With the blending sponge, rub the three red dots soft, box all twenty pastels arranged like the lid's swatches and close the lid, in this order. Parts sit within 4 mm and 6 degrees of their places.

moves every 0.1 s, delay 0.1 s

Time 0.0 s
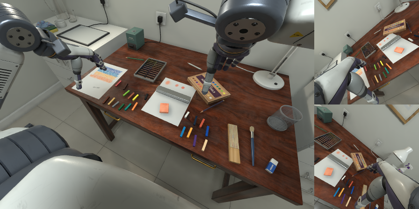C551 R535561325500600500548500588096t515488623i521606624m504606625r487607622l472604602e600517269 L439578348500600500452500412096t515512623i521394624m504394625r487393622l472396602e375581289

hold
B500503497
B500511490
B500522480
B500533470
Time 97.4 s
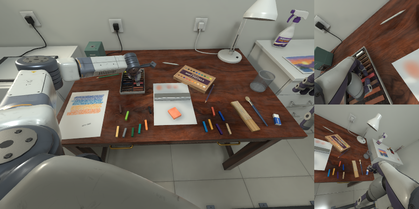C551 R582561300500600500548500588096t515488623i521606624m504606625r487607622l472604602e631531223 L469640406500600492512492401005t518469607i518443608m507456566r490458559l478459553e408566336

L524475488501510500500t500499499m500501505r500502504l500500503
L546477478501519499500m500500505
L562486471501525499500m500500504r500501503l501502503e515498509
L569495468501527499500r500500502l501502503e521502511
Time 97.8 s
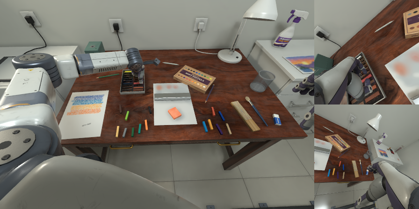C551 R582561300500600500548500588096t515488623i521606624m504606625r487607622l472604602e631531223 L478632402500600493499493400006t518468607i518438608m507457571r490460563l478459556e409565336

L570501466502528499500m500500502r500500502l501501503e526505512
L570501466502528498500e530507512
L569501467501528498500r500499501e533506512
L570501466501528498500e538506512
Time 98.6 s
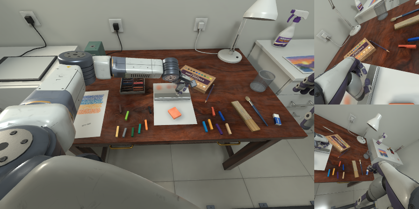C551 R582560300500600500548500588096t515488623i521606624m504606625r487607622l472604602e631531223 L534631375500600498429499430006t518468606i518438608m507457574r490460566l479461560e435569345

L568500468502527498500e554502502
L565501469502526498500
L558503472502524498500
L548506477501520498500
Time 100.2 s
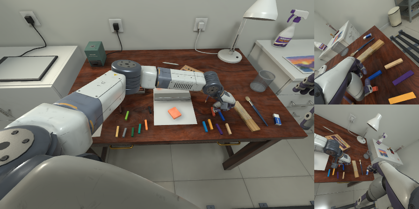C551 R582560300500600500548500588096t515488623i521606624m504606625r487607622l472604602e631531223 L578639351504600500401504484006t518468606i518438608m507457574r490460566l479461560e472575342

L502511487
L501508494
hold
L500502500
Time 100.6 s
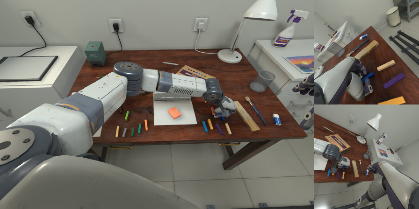C551 R582561300500600500548500588096t515488623i521606624m504606625r487607622l472604602e631531223 L579643347504600501401504484006t518468606i518438608m507457574r490460566l479461560e473577341

L500500500
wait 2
Lt500495500i501505500
hold
Li501506500
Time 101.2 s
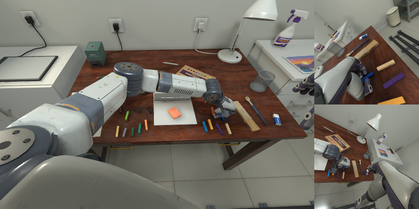C551 R582561300500600500548500588096t515488623i521606624m504606625r487607622l472604602e631531223 L579643347504600500401504484003t518466607i518440608m507456574r490460566l479461560e473577341

Li500506500
Lt500503499i500501499
Lt500500498i500502498m500500499r500500499l500500499
L500495500m500500497r500500497l500500497
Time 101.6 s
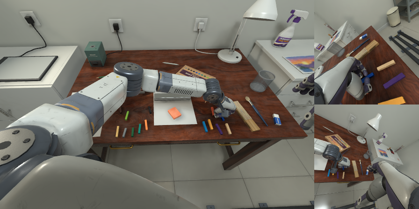C551 R582561300500600500548500588096t515488623i521606624m504606625r487607622l472604602e631531223 L579643347504600501401504484000t518465606i519444608m507456574r490460566l479461560e473577341

L500486500t500497499i500503499
L491475504500497500500m500500497r500500497
L475468512500491501500m500500497r500500497l501499498
L457470522500485501500i501504498m500500497l501499498
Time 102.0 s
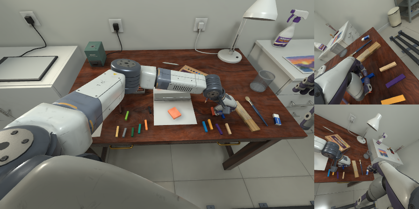C551 R582561300500600500548500588096t515488623i521606624m504606625r487607622l472604602e631531223 L574634349503600501402503479000t517465606i519445608m507456570r490460562l479460556e468573344

L443483529500480500500m500500497r500499498l500499498e446489510
L435495532499478500500m500500497r500499498l500499498e440495505
L433500533499477500500e441498500
L434500532499477501500e445497496
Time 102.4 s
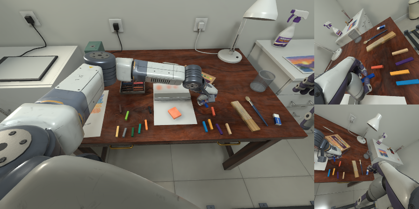C551 R582561300500600500548500588096t515488623i521606624m504606625r487607622l472604602e631531223 L554630359503600501411503455000t517465606i519445608m507456567r490459560l478459554e451570346

L433500533499477501500e447496493
L434500533499477501500e449496490
L433501533499477501500e453495488
L434500533500477501500e458493487
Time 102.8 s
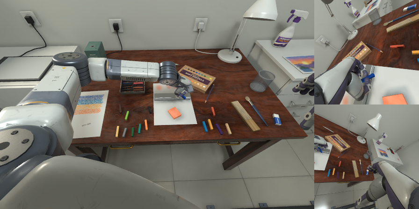C551 R582561300500600500548500588096t515488623i521606624m504606625r487607622l472604602e631531223 L527629373502600501430502429000t517465606i519445608m507456566r490459560l478459554e429569344

L434501533500477501500e460494485
L435500532500477501500e463494484
L434500533499477501500e466491484
L434499533499477500500
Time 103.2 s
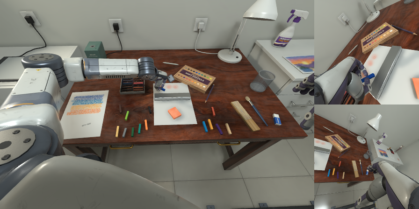C551 R582561300500600500548500588096t515488623i521606624m504606625r487607622l472604602e631531223 L496629388501600501460501409000t517465606i519445608m507456566r490459560l478459554e409565336

L434500534499477501500
L435501532500477501500
L435501532500477501500
L441503529500479501500
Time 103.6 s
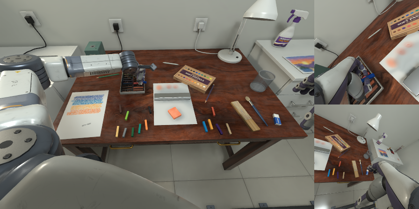C551 R582561300500600500548500588096t515488623i521606624m504606625r487607622l472604602e631531223 L473630399501600500487501401000t517465606i519445608m507456566r490459560l478459554e401563332

L449507526500482501500e493497495
L462513519500487500500e497498498
L478517511500493500500
L491516505500497500500
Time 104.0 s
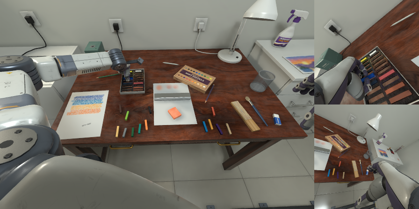C551 R582561300500600500548500588096t515488623i521606624m504606625r487607622l472604602e631531223 L454633409501600500510500400000t517465606i519445608m507456566r490459560l478459554e397562329

L498511502t501496499i500503499r500499499
L499505501
L500502500
hold
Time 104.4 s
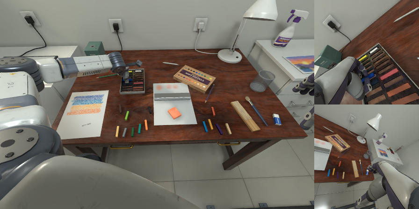C551 R582561300500600500548500588096t515488623i521606624m504606625r487607622l472604602e631531223 L453637409500600500511500401000t518465607i519445608m507456566r490459559l478459553e398564329

hold
hold
L500503501497500500500
L500505502494500500500
L500505503495500500500
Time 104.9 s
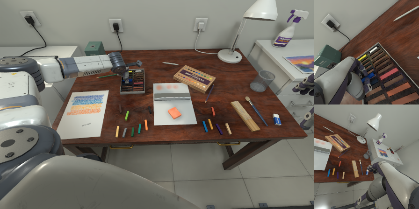C551 R582561300500600500548500588096t515488623i521606624m504606625r487607622l472604602e631531223 L452638410500600496511496401000t518465607i519445608m507456566r490459559l478459553e399564330

L500504502
L500503500
L501502498
L502502499
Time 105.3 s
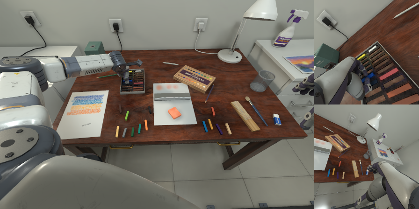C551 R582561300500600500548500588096t515488623i521606624m504606625r487607622l472604602e631531223 L453639410500600494511494401000t518465607i519445608m507456566r490459559l478459553e400564331

L501502502
L499502502
L497501500
L498501499
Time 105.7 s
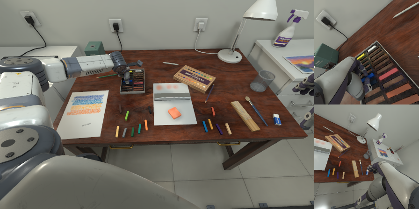C551 R582561300500600500548500588096t515488623i521606624m504606625r487607622l472604602e631531223 L452640410500600494511494401000t518465607i519445608m507456566r490459559l478459553e400565331

L500501499
hold
hold
hold
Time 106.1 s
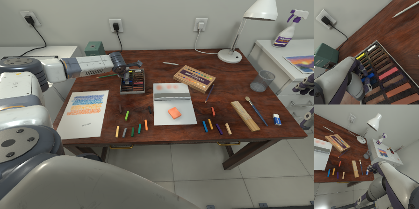C551 R582561300500600500548500588096t515488623i521606624m504606625r487607622l472604602e631531223 L452640410500600494511494401000t518465607i519445608m507456566r490459559l478459553e400565331

L500499500t500498499i500502499
L500498500t500501500i500501500
Lt500502500i500498500
L500497500t500505501i499495500
L502489499t500504500i499493500m500500501r500500501l500500501
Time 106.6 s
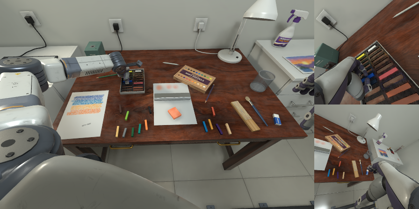C551 R582561300500600500548500588096t515488623i521606624m504606625r487607622l472604602e631531223 L453640410500600494511494401000t518466607i519445608m507456566r490459559l478459553e400565331

L507479497500503500500t500501500m500499503r500501504l500502503
L527475489500512499500t500499499m500500506r500501505
L549479480501521499500i500499499m499500506r500501505l500501504
L568487473501528499500m499501505r500500502l501501502e512499509
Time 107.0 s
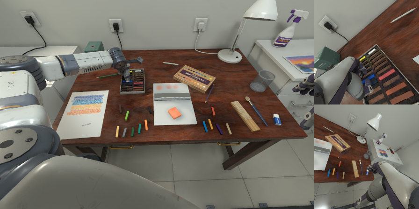C551 R582561300500600500548500588096t515488623i521606624m504606625r487607622l472604602e631531223 L456633408500600494505494400007t518469607i518438609m507456569r490460562l478461556e399563330

L575495470501531499500m500500502r500500502l501500502e519503513
L576500469501532499500m500500501l501500502e524506515
L576501469501532498500e528507516
L576501469501532498500m500500501l500500501e533507517
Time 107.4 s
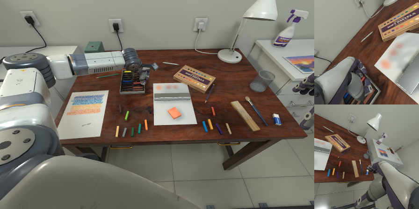C551 R582561300500600500548500588096t515488623i521606624m504606625r487607622l472604602e631531223 L485630397499600496465496407006t518468606i518438608m506457573r490460565l479461559e406564335

L575501469501531498500e537506517
L574501469501531498500e542506517
L574500470502531498500e547506516
L575501470502532498500e552507514
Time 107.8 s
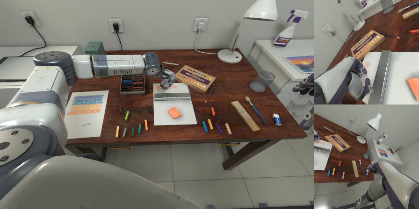C551 R582561300500600500548500588096t515488623i521606624m504606625r487607622l472604602e631531223 L519630383500600498424499435006t518468606i518438608m506457574r490460566l479461560e426567343

L575501470501532498500e556506511
L574501469501531498500
L570500471502529498500
L563502474502527498500
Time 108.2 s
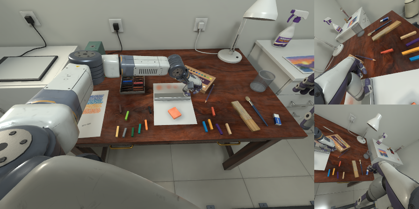C551 R582561300500600500548500588096t515488623i521606624m504606625r487607622l472604602e631531223 L549631370502600499404501473006t518468606i518438608m506457574r490460566l479461560e449570346

L553505479501523499500
L537512485501516499500
L522515491501510499500
L509513496
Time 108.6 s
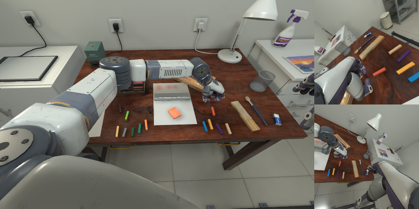C551 R582561300500600500548500588096t515488623i521606624m504606625r487607622l472604602e631531223 L568633363503600500400503500006t518468606i518438608m506457574r490460566l479461560e464574344

L503507499
hold
hold
hold
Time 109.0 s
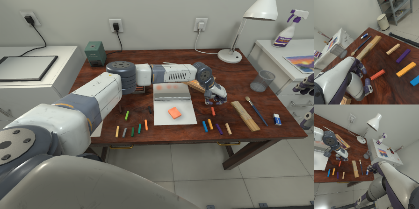C551 R582560300500600500548500588096t515488623i521606624m504606625r487607622l472604602e631531223 L571637362503600500400503504006t518468606i518438608m506457574r490460566l479461560e468576343

L499504494e498498501
L499507488
L498511483500501500500
L499512484
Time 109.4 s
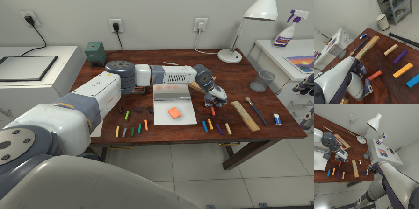C551 R582561300500600500548500588096t515488623i521606624m504606625r487607622l472604602e631531223 L570639359504600500400504504006t518468606i518438608m506457574r490460566l479461560e467576343

L499511488
L500508494
hold
hold
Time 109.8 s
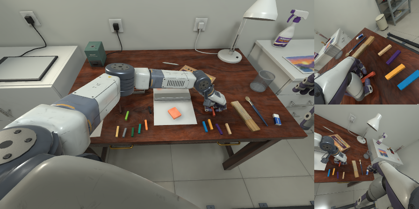C551 R582561300500600500548500588096t515488623i521606624m504606625r487607622l472604602e631531223 L570643355503600500400503505006t518468606i518438608m506457574r490460566l479461560e466578342

hold
Lt500495500i501505500
hold
hold
Li500505500
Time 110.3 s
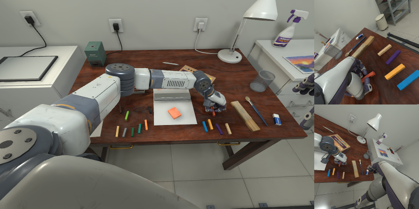C551 R582561300500600500548500588096t515488623i521606624m504606625r487607622l472604602e631531223 L570643355504600500400503505000t518464606i519442608m506457574r490460566l479461560e466578343

Lt500499500i500505500
Lt500503499i500501499
Lt500499498i500502498m500500498r500500499l500500498
Lm500500497r500500497
L500499500t500497499i500503499m500500497l501500497
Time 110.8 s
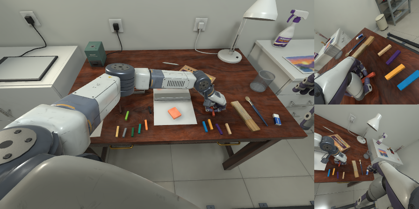C551 R582561300500600500548500588096t515488623i521606624m504606625r487607622l472604602e631531223 L570643355503600500400503505000t517465606i519444607m506457574r490460566l479461559e466578343

L500490499m500500497r500500497
L497479501500498500500m500500497r500500497l501499498
L482470510500491500500m500500497l500500498
L464468520499482501500m500500497r500499498l500499498e460476511
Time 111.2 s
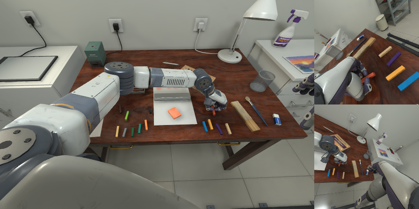C551 R582561300500600500548500588096t515488623i521606624m504606625r487607622l472604602e631531223 L570639355504600500400504504000t517465606i519445608m507457570r490460562l479461556e465576343

L445477530499474501500e446478509
L436490535499469500500e441486503
L432499537499467500500t501497499m500499499r499499499l500499499e441494497
L432500538499467501500e445496493
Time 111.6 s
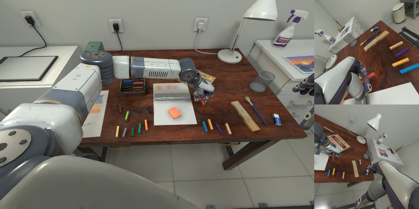C551 R582561300500600500548500588096t515488623i521606624m504606625r487607622l472604602e631531223 L551630365503600501404503472000t517465606i519445608m507457567r491459560l479460554e446569347

L432500538499467501500e450498490
L432500538499466501500e454497488
L432500537499466501500e459496487
L432500537499466501500e464495487
